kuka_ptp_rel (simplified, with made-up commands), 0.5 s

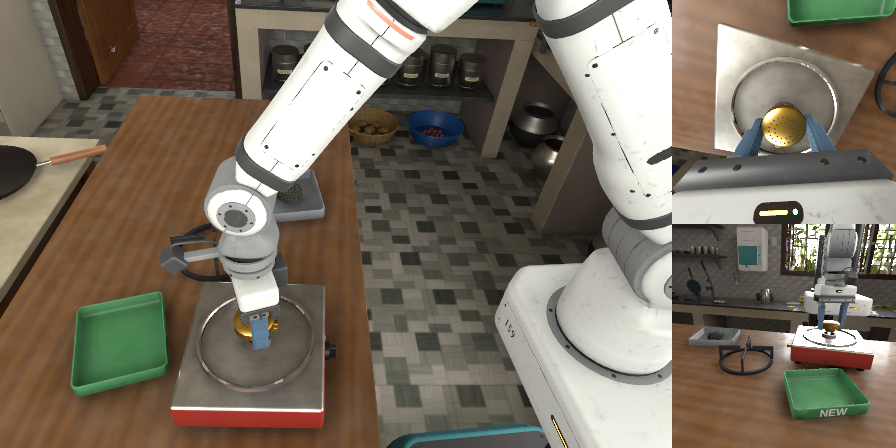R joints 9 33 114 0 33 -23, 540 -75 100, 0 0 -100, 24 -97 0, 55. Torso joints 566. Base. Camera 503 336 642, -12 -74 -66, -99 12 5

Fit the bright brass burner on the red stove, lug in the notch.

PTP_REL {A1 0.02, A2 0.43, A3 0.40, A4 -0.01, A5 -0.82, A6 -0.65}
GRIP(45.6)
